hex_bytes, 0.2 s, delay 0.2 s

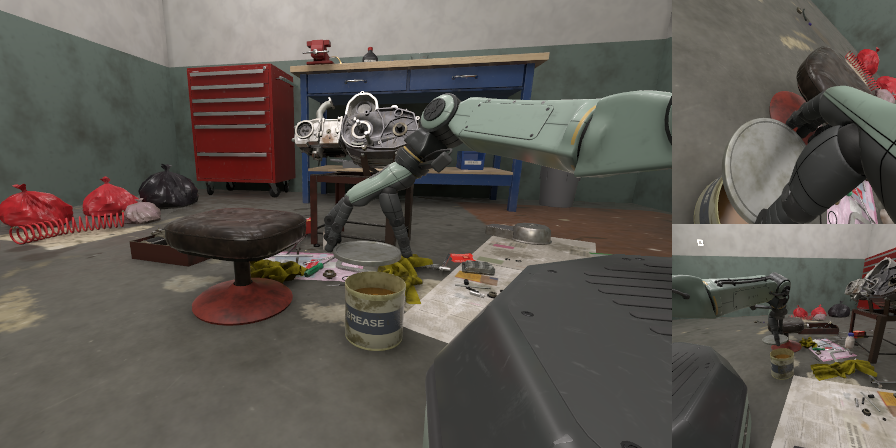R 61 182 597, -1 100 8, -98 -2 21, 115, tips 19 -16 146, 27 129 147, 5 128 149, -16 123 145. Camera 380, 0 22 97, 100 0 0

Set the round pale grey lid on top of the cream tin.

7C17D27FA80A80282C09B800800800800800800800800800800800800
